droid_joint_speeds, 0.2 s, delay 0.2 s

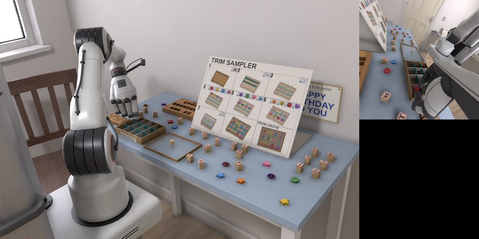R joints -47 48 67 -58 131 129, 480 349 29, 8 -11 -99, -60 -80 5, 4, tips 24 47 155, 25 83 157, 9 62 95, -14 59 84, -30 58 76. Torso joints 418. Base. Camera -289 -693 623, 63 64 -43, 68 -73 -8

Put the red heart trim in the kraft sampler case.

[0.00, 0.00, 0.00, 0.00, 0.00, 0.00, 0.97, 0.000, -0.014, 0.005, -0.001, 0.012, 0.005, 0.000, 0.000, 0.000, 0.000, 0.000, 0.000, -0.007, -0.001, 0.003, 0.000, 0.000, 0.000, 0.00]
